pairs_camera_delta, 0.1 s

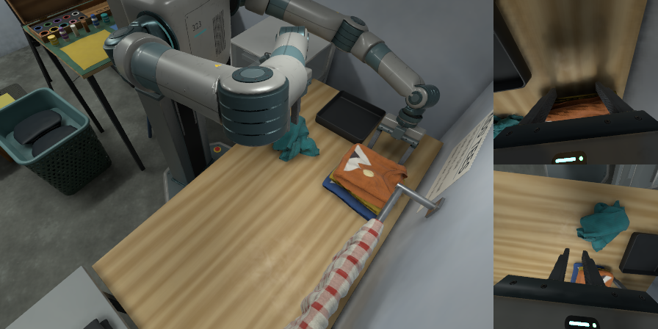R 138 -130 847, 11 65 75, 70 -59 40, 32. L 490 -11 978, -17 75 64, 74 52 -42, 99. Base. Camera 1608, 0 -57 -82

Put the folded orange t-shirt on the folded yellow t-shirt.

R: position x=+0 y=+0 z=+0 | L: position x=-8 y=+6 z=-4 rotation rx=-0.3 ry=-0.2 rz=-0.2
